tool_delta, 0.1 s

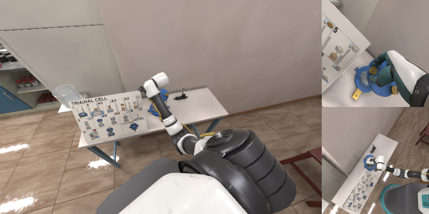R -61 523 527, 0 100 0, -44 0 90, 32, tips 14 23 124, 23 70 125, 7 70 125, -10 40 60, -22 39 55. Base. Head -35 50. Camera 714, 0 77 64, 100 0 0

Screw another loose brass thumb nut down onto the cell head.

R501500500500500441499t500500500i500500500m499500500r500500502l500500501 B500500500
